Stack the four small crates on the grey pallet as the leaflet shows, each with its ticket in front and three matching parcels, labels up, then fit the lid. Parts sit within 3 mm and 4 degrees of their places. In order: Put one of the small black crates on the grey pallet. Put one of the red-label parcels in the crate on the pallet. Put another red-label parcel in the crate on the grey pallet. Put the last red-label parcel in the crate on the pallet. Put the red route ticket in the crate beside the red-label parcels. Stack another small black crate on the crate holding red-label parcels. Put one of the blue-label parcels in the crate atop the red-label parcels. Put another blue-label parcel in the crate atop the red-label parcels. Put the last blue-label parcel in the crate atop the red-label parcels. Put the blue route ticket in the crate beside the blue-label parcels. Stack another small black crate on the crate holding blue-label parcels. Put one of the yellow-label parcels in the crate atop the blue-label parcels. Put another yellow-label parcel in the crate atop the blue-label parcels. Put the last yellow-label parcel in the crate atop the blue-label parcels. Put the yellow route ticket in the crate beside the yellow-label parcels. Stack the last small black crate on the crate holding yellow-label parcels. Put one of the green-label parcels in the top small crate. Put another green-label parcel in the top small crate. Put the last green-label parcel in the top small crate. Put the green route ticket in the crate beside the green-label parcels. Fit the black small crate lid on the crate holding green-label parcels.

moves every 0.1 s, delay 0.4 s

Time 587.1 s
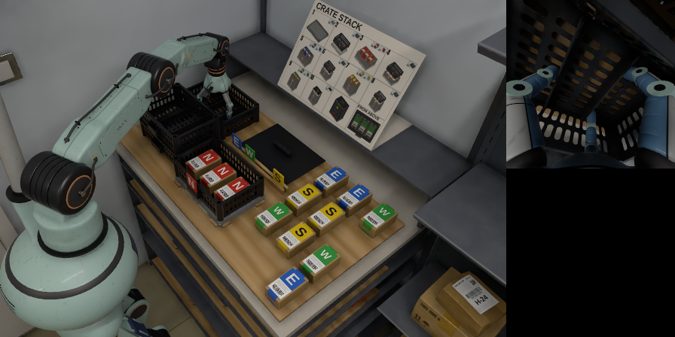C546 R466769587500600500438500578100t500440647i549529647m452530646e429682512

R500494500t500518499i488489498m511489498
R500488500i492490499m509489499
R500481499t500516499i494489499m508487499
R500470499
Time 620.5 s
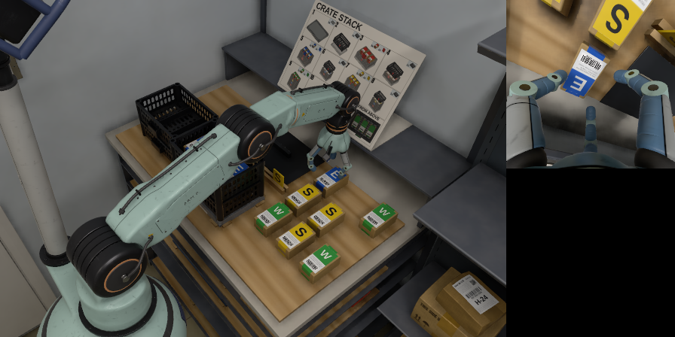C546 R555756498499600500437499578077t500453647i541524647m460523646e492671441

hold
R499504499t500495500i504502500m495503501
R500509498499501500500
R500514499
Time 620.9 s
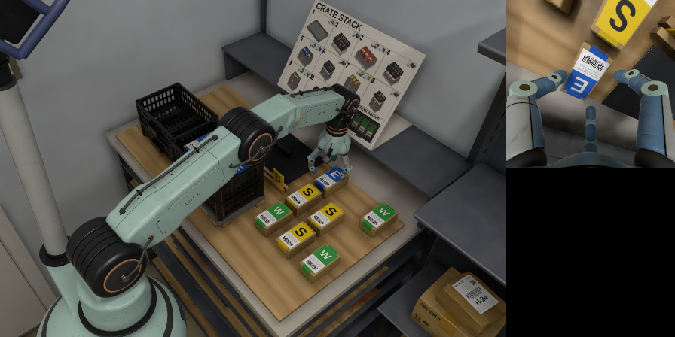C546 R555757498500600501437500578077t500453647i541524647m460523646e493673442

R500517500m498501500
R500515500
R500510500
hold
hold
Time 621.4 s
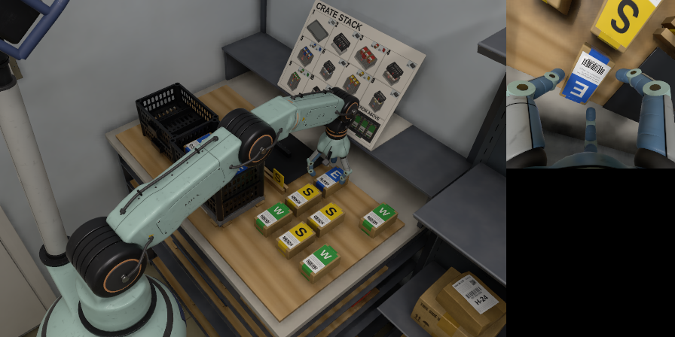C546 R555761498500600500438500579086t500448647i544525647m456526647e493675442

R500500500
hold
Rt500506500i495497500m504497500
Rt500512500i490494500m510494500
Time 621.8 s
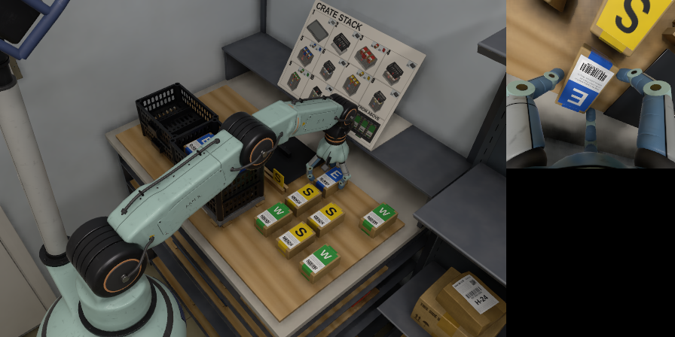C546 R555765498500600500438500579087t500448647i544526647m455526647e493677442

Rt500512500
Rt500499500m510494500
Rt500503499i498497499m502497499
Rt500509498i493494498m506494498
Rt500517497i488491496m509493497
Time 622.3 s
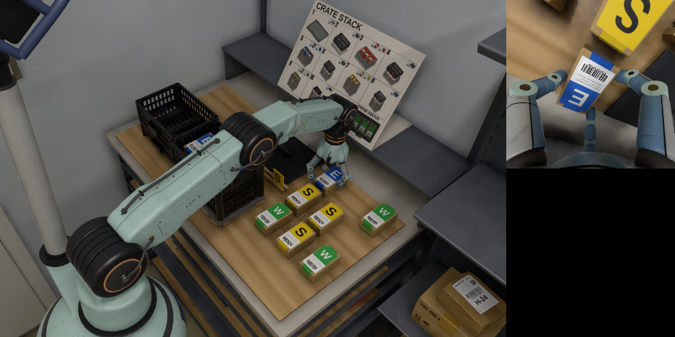C546 R555765498500600500438500579075t500454647i539523647m460524647e493677442

Ri488490496m510492497
R500499500t500518497i489489497m511490497
R500493500t500516497i492488498m508489498
R499485499i494487498m505489498
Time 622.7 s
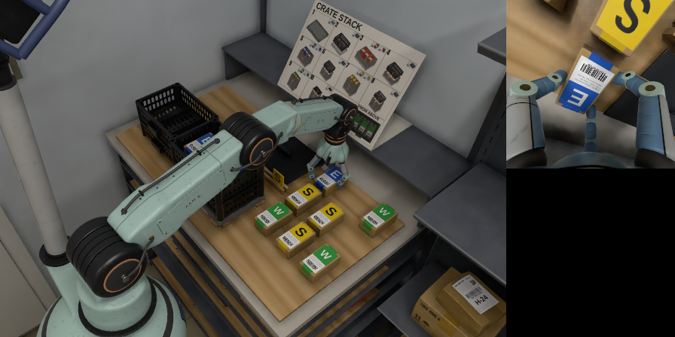C546 R555765498500600500438500579070t500454647i535522646m465522646e493677442

R496473499m503489498
R491464500
R481462500i495486497m502489498
R472465499
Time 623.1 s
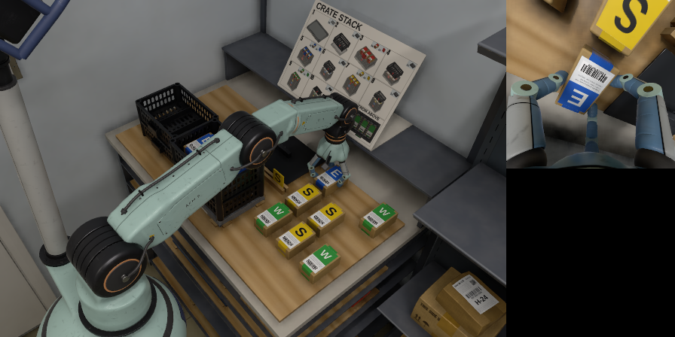C546 R555764498500600500438500579063t500455647i531522646m470521646e493677442

R464466498i497486498m501489499
R460466498
R458466499
R458467499m500489499
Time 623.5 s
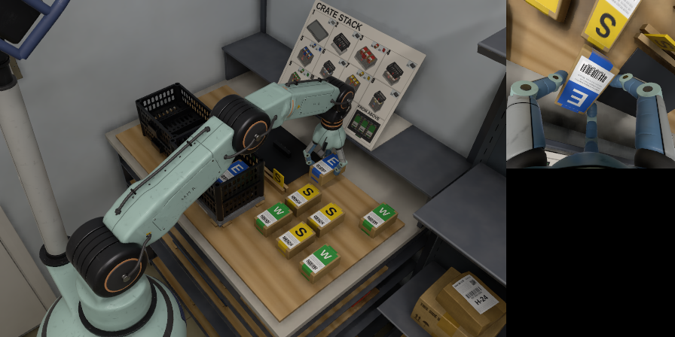C546 R549749498500600500438500579063t500454647i531521646m470520646e490664441

R458468498
R457469498
R457472499
R459475499
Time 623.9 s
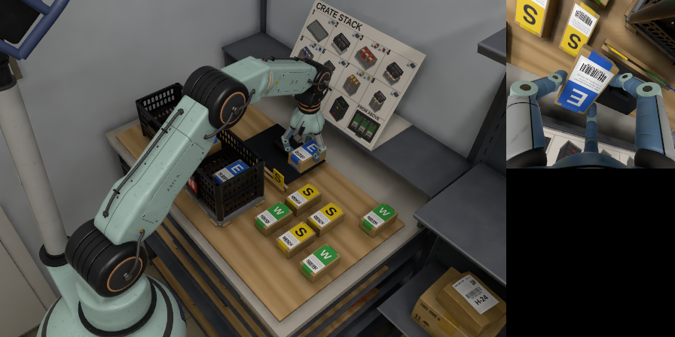C546 R532735497501600500438500579063t500454647i531520646m470520646e478644437

R456478499
R453482499
R451484499
R449485498
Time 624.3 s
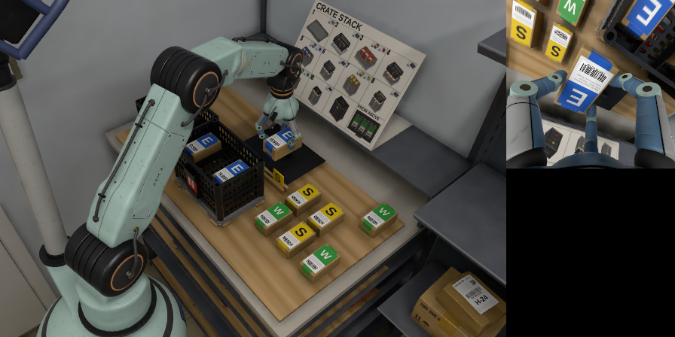C546 R514722497501600500438500579064t500453647i531520646m469519646e466630432

R451488498
R454492499
R458503499
R464515499
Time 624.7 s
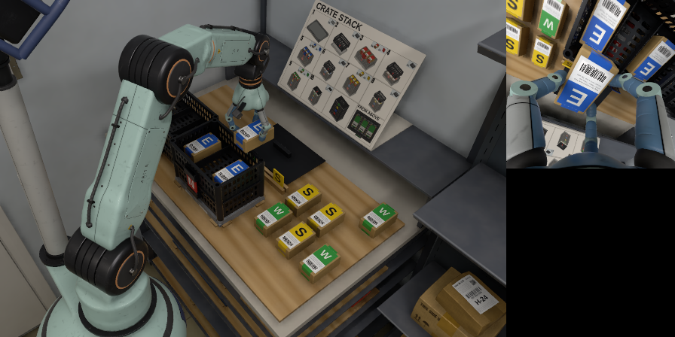C546 R493714496501600500438500579064t500453647i531520646m469519646e455620426

R476528500
R488534500
R496529500
R499519500
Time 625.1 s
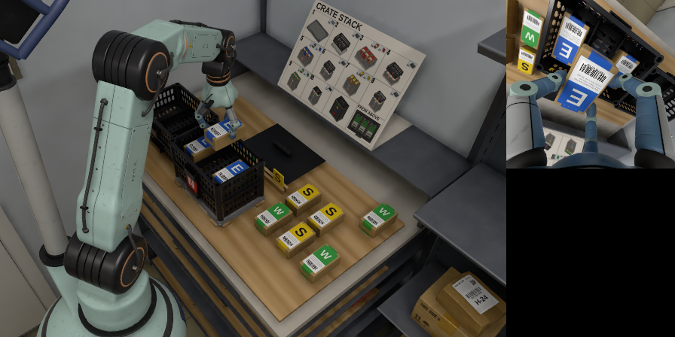C546 R474713495500600500438500579064t500453647i531520646m469519646e446615421

R500509500
hold
hold
hold
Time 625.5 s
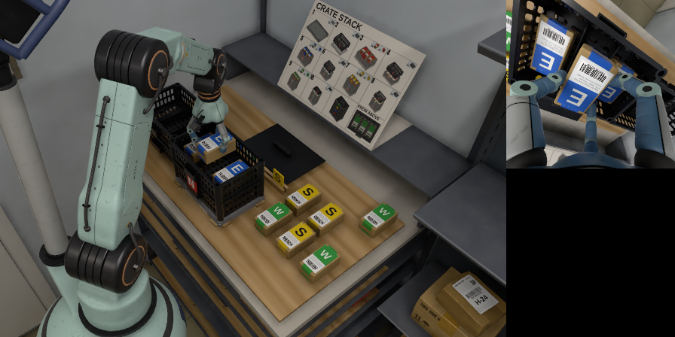C546 R469726495500600500438500579064t500453647i531520646m469519646e445617425

hold
R499504500499499499500
R498510501499498499500
R498518501499498499500
R500523500
R500523500
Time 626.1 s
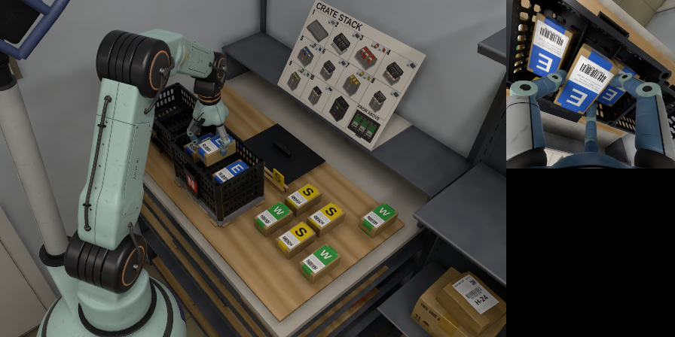C546 R469727495500600500438500578064t500453647i531520646m469519646e446617426

R500519500
R500512500
R500508500
hold
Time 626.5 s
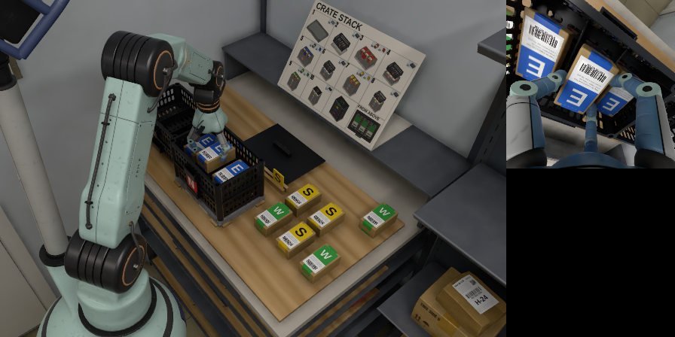C546 R468736495501600498436502577064t500453647i531520646m469519646e446620429

hold
hold
Rt500514498i496494499m500492499
R500499500t500505500i499497500m500497500
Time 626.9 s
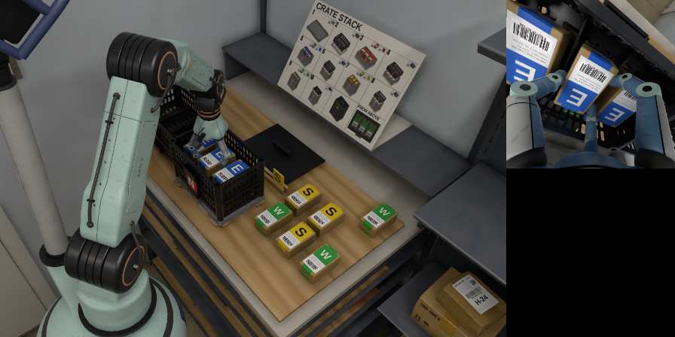C546 R468741495501600498436502577064t500453647i531520646m469519646e447622432

Rt500499500i501500500m499501500
R500499500t500497500i504501500m497502500
R500497500t500496500i505502500m496502500
R500494500
R500490500t500498500
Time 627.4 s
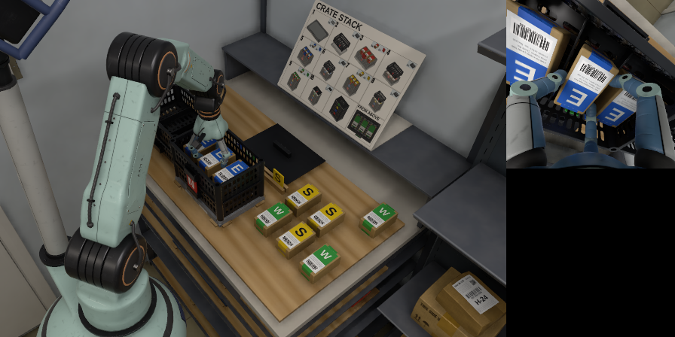C546 R468740495501600499436502577065t500453647i530521646m469520646e447622432

R500488500t500502499i506502500m494503500
R499487499t500504499i506501500m494502500
R500487500
R500492500t500502500
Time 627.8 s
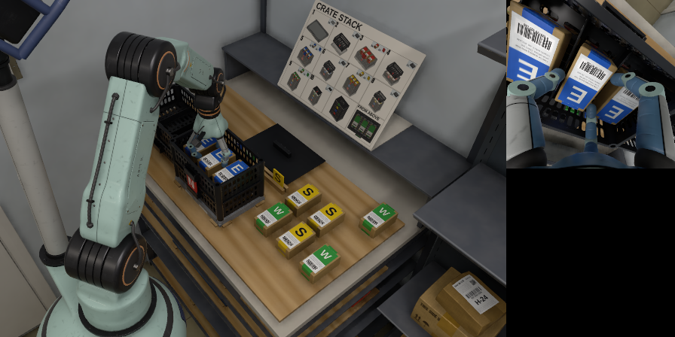C546 R468739495501600499436502577073t500449647i535523646m465522646e447621432

hold
R500500500
hold
hold
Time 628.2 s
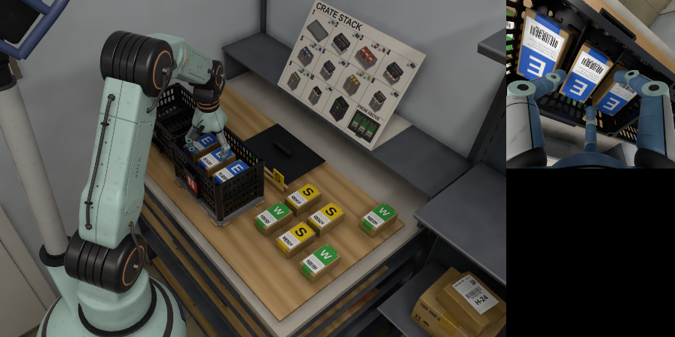C546 R468733495501600499436502577078t500452646i540524646m460523646e446619429

R500494500t500512500i490494500m510494500
R500486501
R501475502500499500500t500512500i490494500m510494500
R502468505499498500500t500512500i490494500m510494500
R506469515499494500500t500512500i490494500m510494500
R510475527500491500500t500512500i490494500m510494500
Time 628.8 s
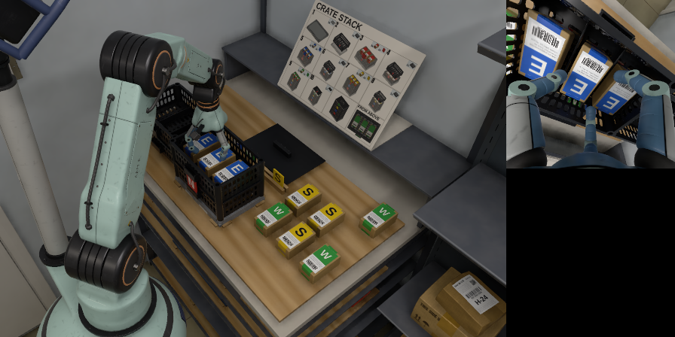C546 R468732495501600499436502577075t500454646i539523646m461523646e446619428

R514488537500488501500i490494500m509494500
R516500542500485501500t500503499i496497499m504498499
R517507545501484500500t500503500i497498500m503498500
R517509546501484500500t500504499i497498499m504498499
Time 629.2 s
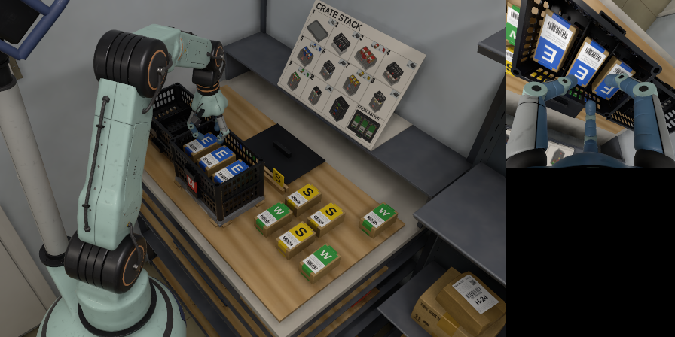C546 R469720498501600498433502574044t500471647i526516646m474515646e445617426

R517510545501485501500t500508497i491495496m509495496
R516512543501485501500t500501499i498499499m502499499
R513520535501488500500t500504499i494497498m506497498
R510530525502491500500t500498501i502501501m498501501
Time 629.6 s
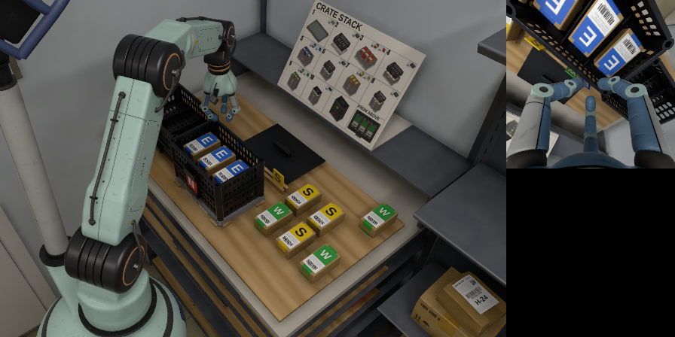C546 R476718516501600498419502559027t500478646i519511646m481511646e449627439

R506539514t500503499i496497498m504497498
R502545505501499499500t500497502i504502503m496502503
R500545501
R499542500
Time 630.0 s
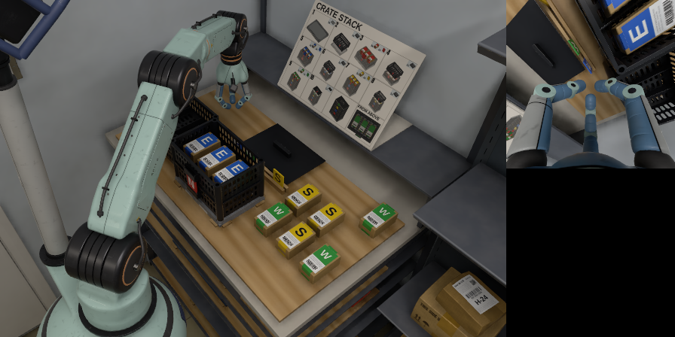C546 R483723534500600498408500540016t500483645i514508644m486508644e454646454

R500532500
R500519500i501501500m499501500
R500509500
hold
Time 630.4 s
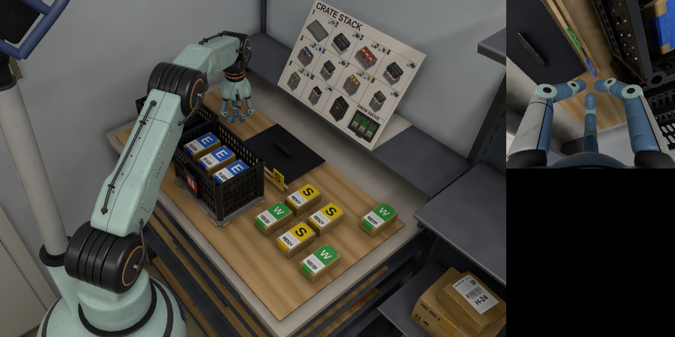C546 R484741537500600499407500536018t500482646i515508646m485508646e456655459

hold
hold
R500500500
hold
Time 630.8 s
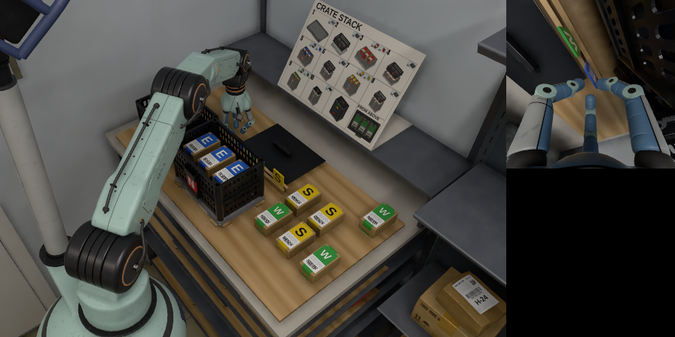C546 R484751537500600500407501537022t500481647i517510647m484509647e456659460

hold
R500505500
R500510500500500501500
R500516500
R501519500
R501515500
R500509500
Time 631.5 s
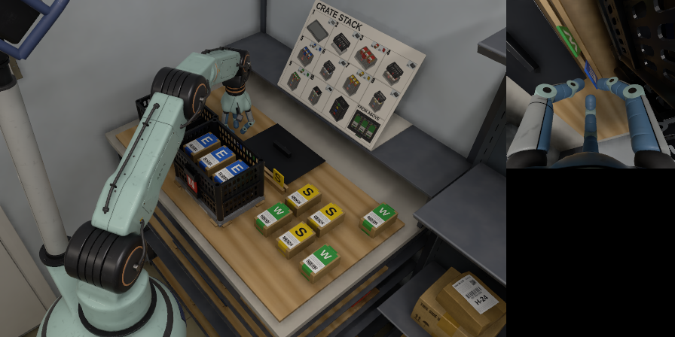C546 R484752537500600500407501537022t500481647i517510647m483510647e456659460

R500504500
R500502500
hold
hold
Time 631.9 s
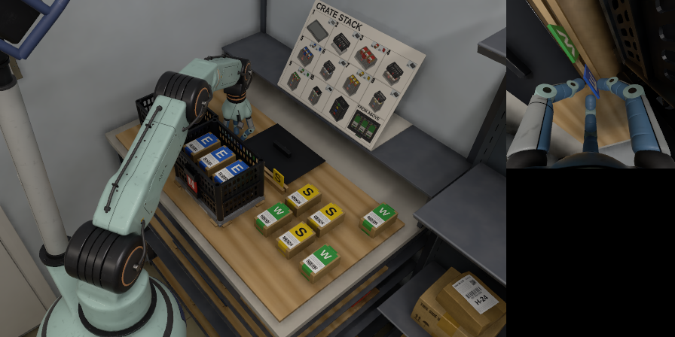C546 R484759537499600500407500537022t500481647i517510647m483510647e457663462

Rt500505500i496497500m504497500
hold
Rt500505500i496497500m504497500
Rt500505500i495498500m505498500
Rt500505500i495498500m505498500
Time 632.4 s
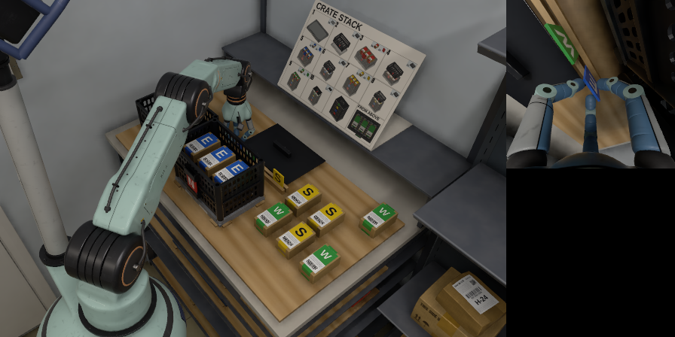C546 R484760537500600500407500537022t500481647i517510647m483510647e457663462

Rt500505500i495498500m505498500
Rt500505500i497498500m505497500
Rt500500499i500499499m505497499
Rt500499499m506497499
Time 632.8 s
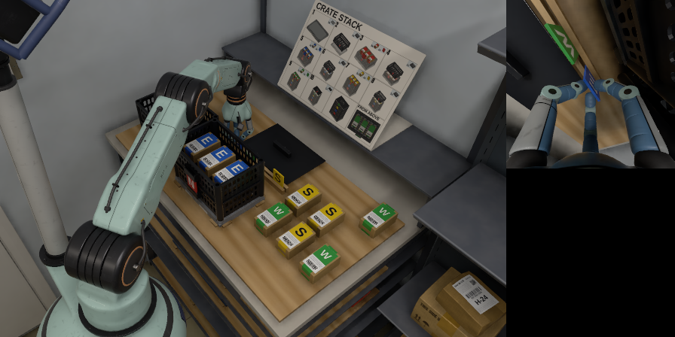C546 R484760537500600500407500537010t500488647i512507647m488507647e457663462

Rt500504498i493496496m505498497
Rt500508497i488494495m508496495
Rt500511495i485492492m510495492
R500497500
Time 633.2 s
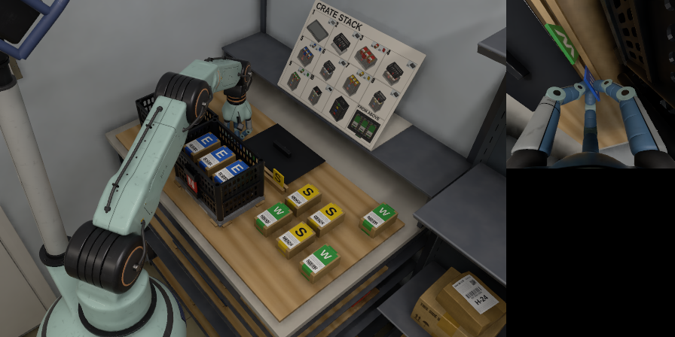C546 R484760537500600500407500537005t500490647i511506648m492504647e457663462

R500490500
R500481500t500508496m510495494
R500474500
R500465500
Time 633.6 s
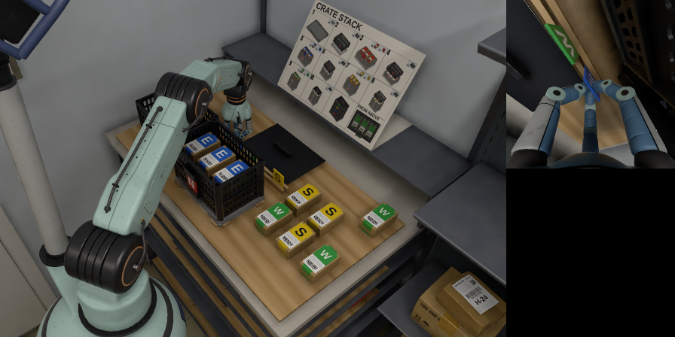C546 R484760537500600500407500537001t500492646i510506647m494503646e457663462

R499456499
R497452495
R493453488
R489455480
